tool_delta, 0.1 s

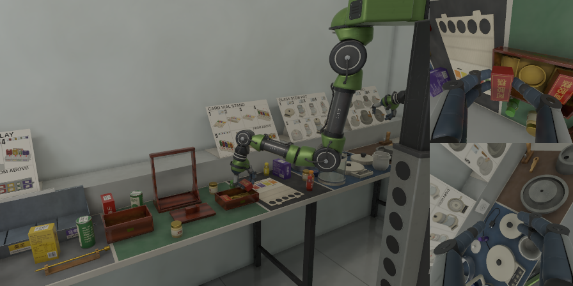R 944 353 1692, 1 71 71, 86 35 -37, 54, tips 0 -36 145, 12 35 146, -12 35 146. L 126 573 1289, 29 92 28, -83 38 -41, 31, tips 0 25 145, 12 -23 146, -12 -23 147. Base. Camera 664, -1 27 96, 100 4 0

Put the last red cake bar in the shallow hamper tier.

R500500500500500500501t500499500i500500500m500500500 L504509521502491505485t500484495i500513496m500514496 B500500500
